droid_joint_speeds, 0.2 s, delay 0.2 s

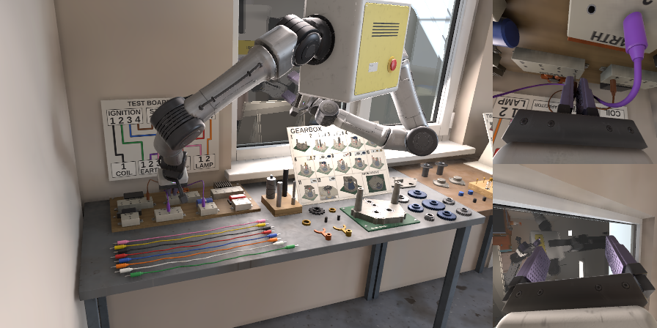R joints -33 6 -35 139 34 18 6, 283 -63 1185, 85 20 48, -52 38 76, 94. L joints 24 60 -67 94 39 -26 23, 450 359 836, 49 -24 -84, 44 90 0, 9. Torso joints 502. Base. Camera -616 1081 1411, 65 -67 -35, -71 -70 3

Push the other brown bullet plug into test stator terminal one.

[0.00, 0.00, 0.00, 0.00, 0.00, 0.00, 0.00, 0.00, 0.00, 0.00, 0.00, 0.00, 0.00, 0.00, 0.00, 1.00, 0.000, 0.000, 0.000, 0.00]
